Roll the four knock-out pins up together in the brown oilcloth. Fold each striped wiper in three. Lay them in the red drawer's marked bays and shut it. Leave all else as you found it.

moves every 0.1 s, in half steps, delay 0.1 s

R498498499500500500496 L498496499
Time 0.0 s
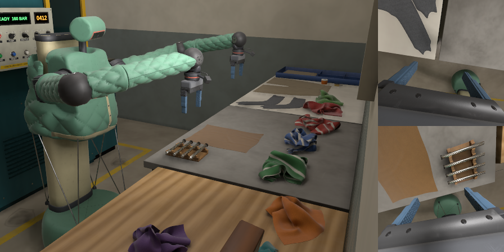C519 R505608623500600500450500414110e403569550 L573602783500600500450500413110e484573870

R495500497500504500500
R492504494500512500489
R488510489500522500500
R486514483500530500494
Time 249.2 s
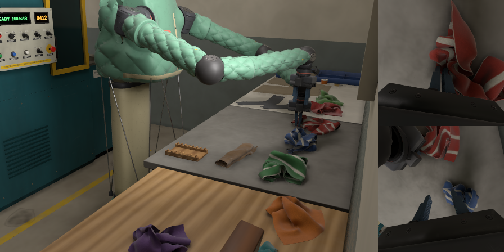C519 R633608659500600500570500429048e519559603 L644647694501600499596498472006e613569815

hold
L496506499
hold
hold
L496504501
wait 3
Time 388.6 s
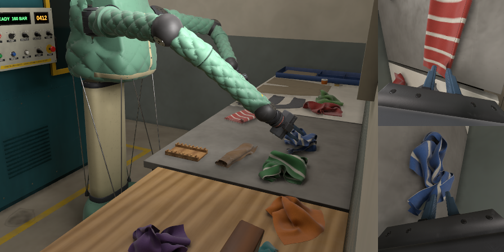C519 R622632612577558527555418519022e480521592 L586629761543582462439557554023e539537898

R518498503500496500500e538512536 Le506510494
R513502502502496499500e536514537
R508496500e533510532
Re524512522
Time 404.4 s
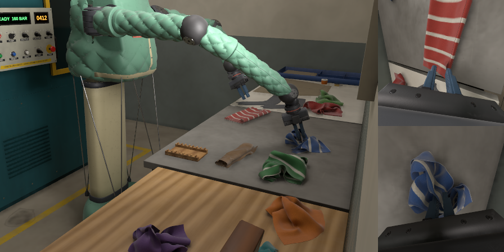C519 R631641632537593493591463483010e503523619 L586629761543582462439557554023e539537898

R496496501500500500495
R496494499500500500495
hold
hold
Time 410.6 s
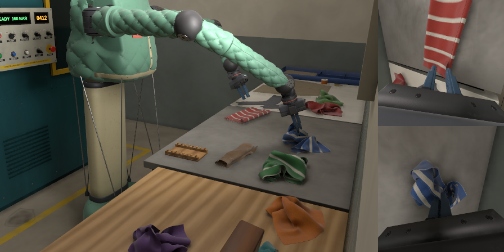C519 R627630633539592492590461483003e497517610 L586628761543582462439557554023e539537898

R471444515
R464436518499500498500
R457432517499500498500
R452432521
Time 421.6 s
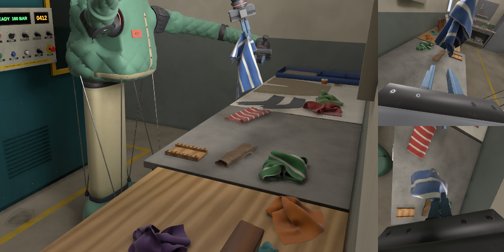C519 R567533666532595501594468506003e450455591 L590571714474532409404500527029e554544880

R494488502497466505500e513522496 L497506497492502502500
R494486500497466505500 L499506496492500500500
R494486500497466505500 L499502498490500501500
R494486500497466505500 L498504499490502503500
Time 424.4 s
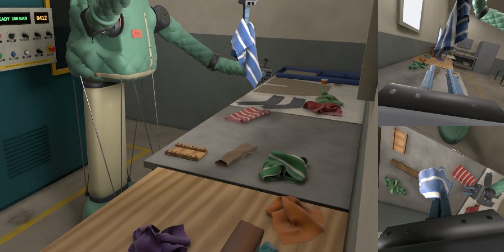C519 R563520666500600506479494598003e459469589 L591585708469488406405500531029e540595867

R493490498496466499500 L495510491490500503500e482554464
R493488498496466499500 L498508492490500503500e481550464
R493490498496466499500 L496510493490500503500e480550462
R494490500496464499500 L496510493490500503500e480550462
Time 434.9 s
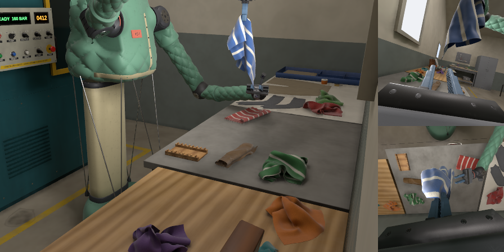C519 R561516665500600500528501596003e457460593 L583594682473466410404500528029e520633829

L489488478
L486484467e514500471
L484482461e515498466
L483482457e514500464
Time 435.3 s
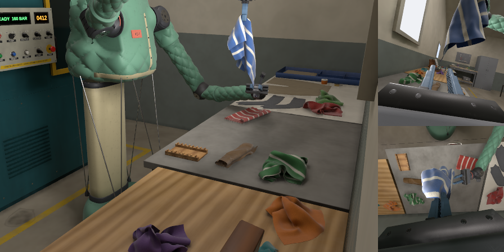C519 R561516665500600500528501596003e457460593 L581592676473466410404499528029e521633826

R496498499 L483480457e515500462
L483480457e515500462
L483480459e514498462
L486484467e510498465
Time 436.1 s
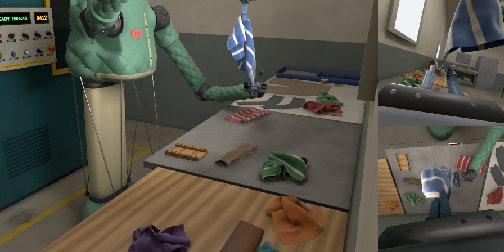C519 R561517665500600500528501596003e457460593 L576586662473466410404499529029e525632816

L491488478e510498472
L492490481e507498475
L494492487e506500479
Le504500486
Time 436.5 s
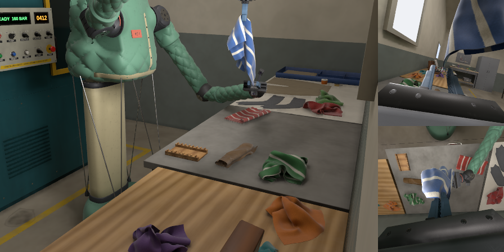C519 R561517665500600500528500596003e457460593 L575585658473466410404500528029e526632813

hold
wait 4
L496496501
hold
hold
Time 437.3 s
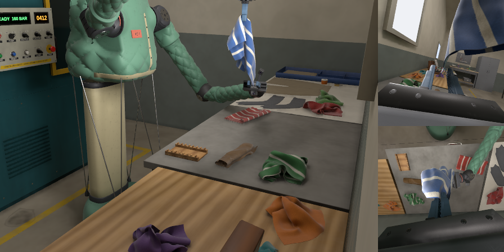C519 R561517665500600500528500596003e457460593 L575584658473466410404500528029e526632813

hold
L498498501499500498489
hold
hold
hold
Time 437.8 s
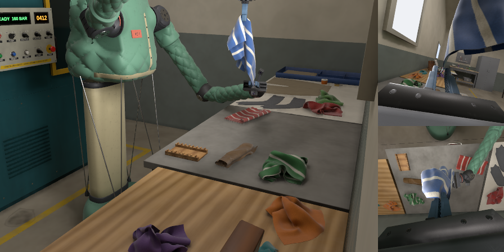C519 R561517665500600500528500596003e457460593 L575585658473466410404500528018e526632813

L496496499500500500492
hold
hold
L498498501
L498498501500500500490
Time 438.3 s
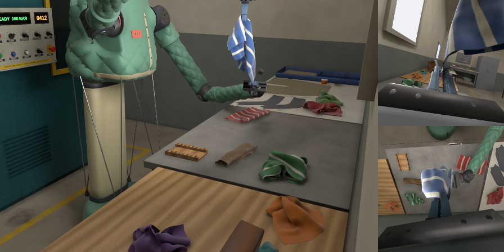C519 R561517665500600500528500596003e457460593 L575585658473466410404500528010e526632813

hold
hold
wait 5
R493500496500502500500 L500488508508500498500
R488506489500506500500 L505476517515502495500
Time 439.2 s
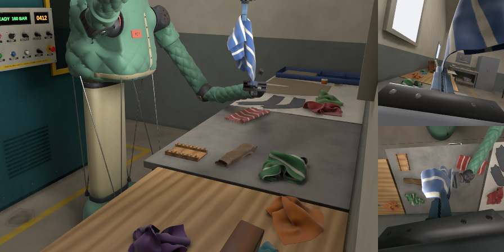C519 R561517665500600500528500596003e457460593 L575585658473466410404500528002e527631814

R485512484502508499500 L509464529525504492500e580426557
R481514481502508499500e492512488 L511458534530504489500e596402569
R479516479500510500500 L512454538534504487500
R478516477500510500500 L512450538536504487500
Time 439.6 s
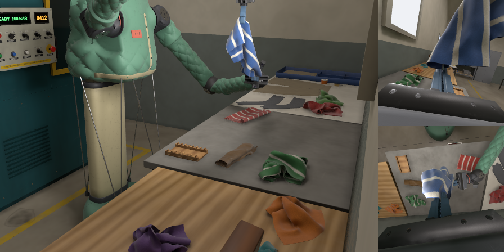C519 R559520662500600500533500594003e453461590 L577578664470484406405500530002e544613829

R479518479500510500500 L512452538536504489500
R479518479500510500500 L512454538536506489500
R482520483500510500500 L510454539534506489500
R485522484500512500500 L510452539534506487500
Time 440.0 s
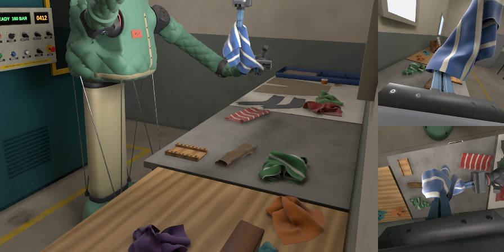C519 R556523658500600500539500592003e450462587 L580570671467507406406500533002e556595839

R486524488500512500500 L505452536533506486500e548400514
R486526490500512500500 L504454532533506486500
R487530491500512500500 L504452532535504485500
R489530493500512500500 L502454533535504485500
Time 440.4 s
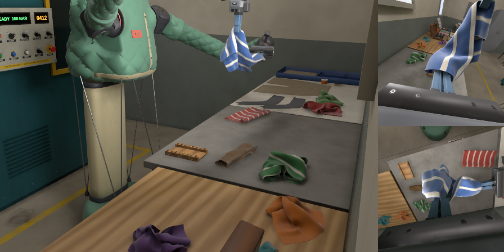C519 R553530656500600500548500588003e448465584 L582560679466535413407501537002e567569845

R491530497500512500500 L502452533533506486500
R493532498500512500500 L502450533533506486500
R493534498500512500500 L502452533533506486500
R493534496499512498500e513514500 L502448533535506485500
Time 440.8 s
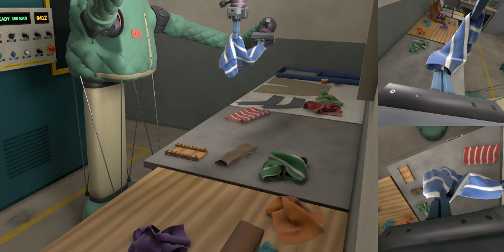C519 R552536655499600500554500584003e448466584 L583552686468555423408501539002e571558845

R493530498499514498500 L502450533534506487500
R494528500500514500500 L500450534533504486500e523436472
R495532504500512500500 L499452532533504486500e522434470
R497532505500510500500 L499454530533506484500e522440462
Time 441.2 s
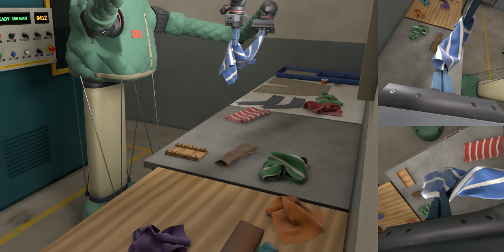C519 R551544655499600500563501578003e449468583 L585541694473577442410500543002e576540842

R500532506500510500500 L499460523533506484500
R502534508500510500500 L498464521533504484500
R504534511502510499500 L497468518533504484500
R504534513502512499500 L495468518532504482500
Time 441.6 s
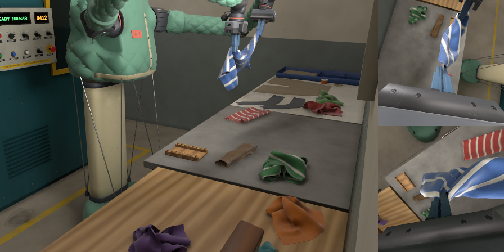C519 R552552656499600500568501573003e452471584 L585534699481590462411500546002e580529835

R504530513499510498500 L495466518532504482500
R505532515499510498500 L495464518533504484500
R505532517500510500500 L495464518533504484500e510436457
R504532513500510500500 L495468518531504484500e505422467
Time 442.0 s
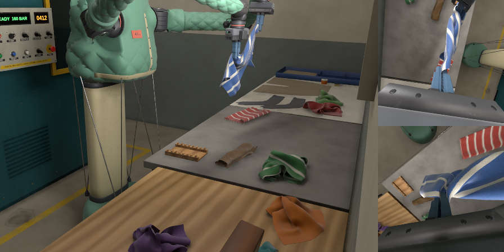C519 R554558659500600500573500569003e455473585 L585528702490598481412500548002e581521829

R504524511500508500500 L496470514525504486500e501428477
R500516508500506500500 L497478509518504490500e501454477
L497486505509502495500e502480485
R498500501
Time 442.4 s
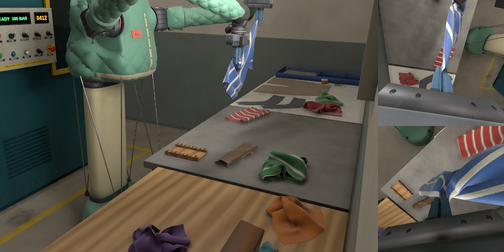C519 R555564662500600500577500564003e459475586 L585523705499600499414500550002e581507826

hold
hold
R500504506
R505510517
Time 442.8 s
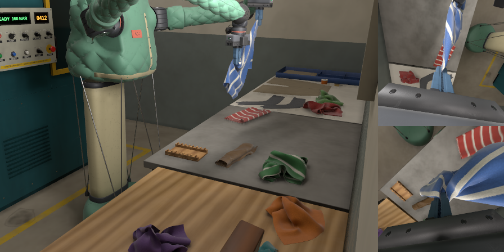C519 R556564662500600500577500564003e459475586 L585523706500600500414500550002e581506826

R513516529
R519520536
R521522540e552518532
R520522538e547514531
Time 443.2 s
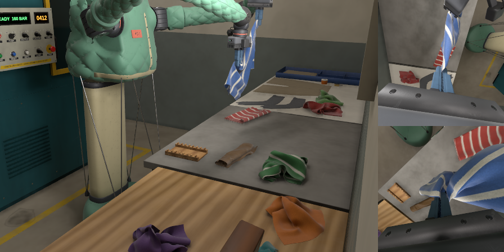C519 R559568668499600500577500564003e467476591 L585523706500600500414500550002e581506826

R521522540
R520520538
R520522538
R519520536
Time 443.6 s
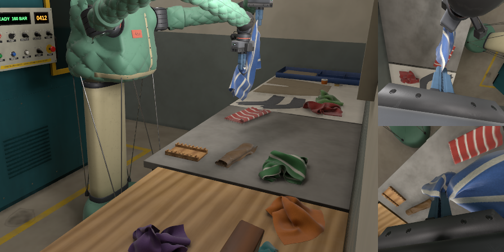C519 R564573676499600500577501564003e475478597 L585523706500600500414500550002e581506825

R516516531
R508510520
R502504508
hold
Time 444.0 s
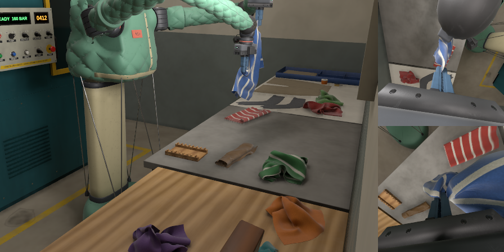C519 R568576682499600500577500564003e479480600 L585523706500600500414500550002e581506825

hold
hold
R496496501500500500509
R496494501500500500520
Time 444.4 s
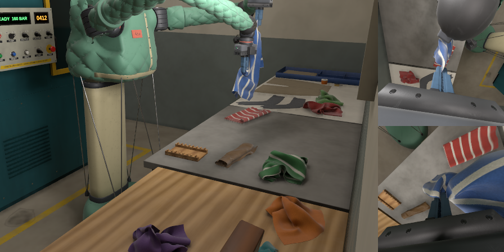C519 R568576682500600500577500564003e479480600 L585523705500600500414500550002e581506825

R496492499
R494488495500500500522
R490476488
R486464481
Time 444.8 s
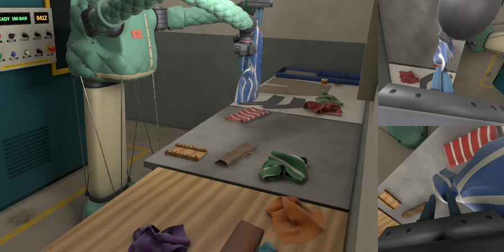C519 R567575682500600500577500564027e479480600 L585523706500600500414500550002e581506825

R482458476
R479460473
R470472463500502500500
R462482451500504500503
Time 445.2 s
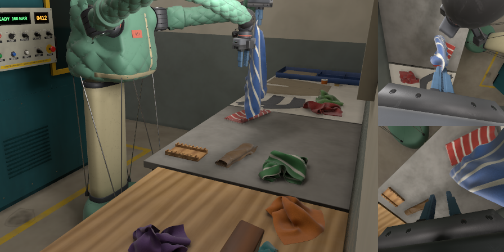C519 R564567677500600500577500564027e471476595 L585523706500600500414500550002e581506825

R457490442500504500500e458502465
R454492439500504500500
R453492437500506500500 L496496499
R451494438500506500500
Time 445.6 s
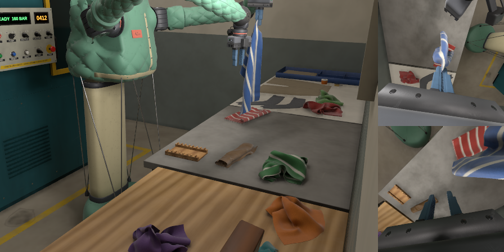C519 R557566666500600500579500562030e462474589 L585523705500600500414500550002e581506825

R454494439500504500500
R457496442498504501500
R472496465
R488496487
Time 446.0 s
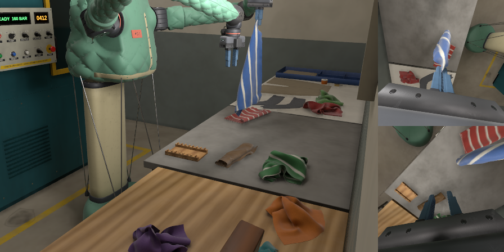C519 R548565654500600500581500559030e450475580 L585523706500600500414500550002e581506826

hold
hold
hold
hold
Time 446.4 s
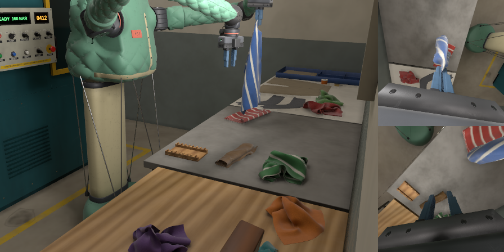C519 R547565652500600500581500558030e448475580 L585523706500600500414500550002e581506826

hold
hold
hold
hold
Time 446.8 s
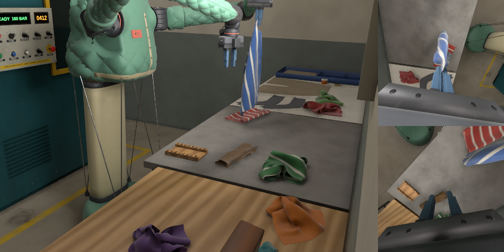C519 R546565652500600500581500558030e448475580 L585523705500600500414500550002e581506826

hold
hold
hold
hold
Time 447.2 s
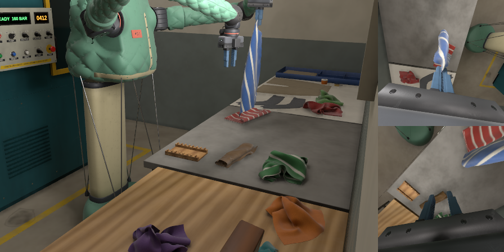C519 R547565652500600500581500558030e448475580 L585523706500600500414500550002e581506826

hold
hold
hold
hold
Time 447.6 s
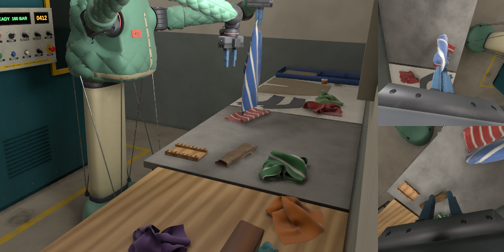C519 R547565652500600500581500558030e448475580 L585523706500600500414500550002e581506826

hold
hold
hold
hold
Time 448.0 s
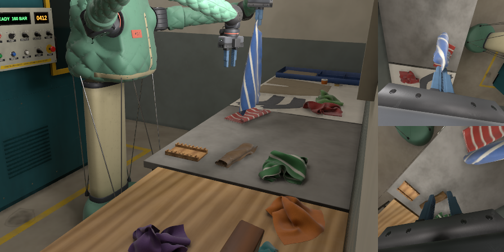C519 R547565652500600500581500558030e448475580 L585523706500600500414500550002e581506826

hold
hold
hold
hold
